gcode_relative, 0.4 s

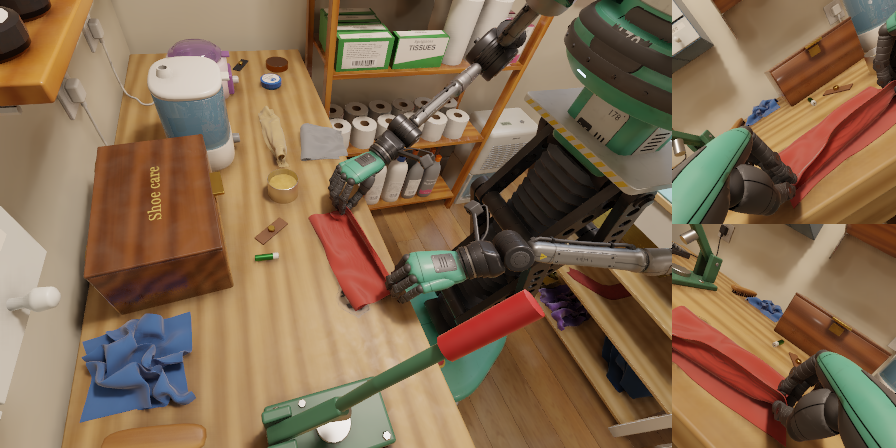R 427 -120 26, 32 24 -91, 89 24 38, 0, tips 18 45 122, 21 60 126, 4 56 124, -13 54 122, -27 56 109. L 387 88 28, 37 -16 -91, -92 7 -39, 0, tips 13 -41 124, 21 -49 125, 4 -52 126, -13 -51 122, -28 -52 109. Base. Camera 647 362 614, -24 -58 -78, -96 27 10

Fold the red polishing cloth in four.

T1 G91 G1 X-5.2 Y-1.7 Z-0.1 A-4.9 B6.7 C-1.3 S28.3
T1 M100 (thumb) -1.2 -16.6 2.7
T1 M100 (index) 0.0 12.5 2.0
T1 M100 (middle) 0.2 10.9 1.3
T1 M100 (ring) 0.2 10.0 -0.3
T1 M100 (little) -0.9 9.8 0.0
T2 G91 G1 X-5.8 Y-0.2 Z-0.2 A3.1 B7.5 C1.1 S29.2
T2 M100 (thumb) 0.4 22.7 2.5
T2 M100 (index) -0.9 -22.0 -1.4
T2 M100 (middle) -0.3 -14.4 1.0
T2 M100 (ring) 0.0 -7.2 -1.9
T2 M100 (little) 0.8 -13.9 -0.1
